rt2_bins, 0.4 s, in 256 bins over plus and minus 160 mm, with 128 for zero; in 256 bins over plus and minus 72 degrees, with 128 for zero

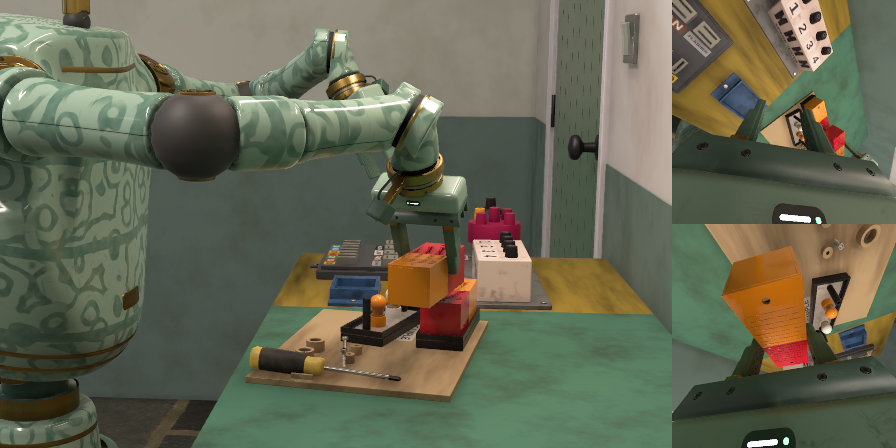R 588 -54 136, 10 42 -90, -97 23 0, 55. L 479 307 218, 45 -20 -87, 60 -65 46, 50. Base. Camera 691 -1354 414, -17 97 -17, 99 17 0

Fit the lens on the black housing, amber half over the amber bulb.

0 118 175 125 128 128 122 137 128 128 128 128 128 128 140 128 128 128
